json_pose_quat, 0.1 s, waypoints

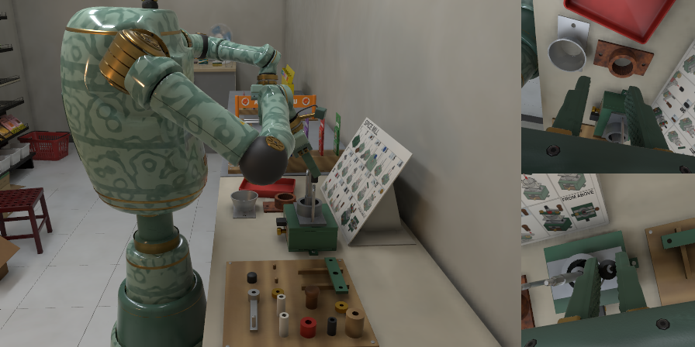R 429 -61 1044, 50 0 -87, 0 -100 0, 16. L 332 325 1081, 0 -27 -96, 100 2 0, 36. Base. Camera 242 -1132 1431, 4 94 -34, 100 -4 0
{"right": {"position": [0.429, -0.061, 1.044], "rotation": [0.002, -0.966, 0.002, -0.258], "gripper": 0.016}, "left": {"position": [0.332, 0.325, 1.081], "rotation": [0.098, 0.695, 0.706, -0.098], "gripper": 0.036}, "base": [0.000, 0.000, 0.000]}

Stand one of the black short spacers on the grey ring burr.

{"right": {"position": [0.428, -0.062, 1.034], "rotation": [-0.001, -0.966, 0.003, -0.260], "gripper": 0.000}, "left": {"position": [0.333, 0.325, 1.081]}}
